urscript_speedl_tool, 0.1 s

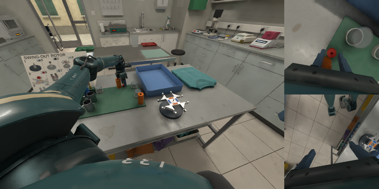R 351 162 86, 0 100 0, -82 0 57, 110. L -152 454 663, 7 100 5, 52 0 -86, 42. Base. Head 35 41. Camera 494, 0 66 76, 100 0 0

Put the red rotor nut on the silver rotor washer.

speedl(in_tool([0.000, 0.000, 0.000, 0.00, 0.00, 0.00]), a=5) # right
rq_move(0) # right
speedl(in_tool([-0.001, -0.001, 0.017, 0.00, 0.00, 0.00]), a=5) # left
rq_move(157) # left
set_base([0.000, 0.000, 0.00])
set_head([0.00, 0.00])
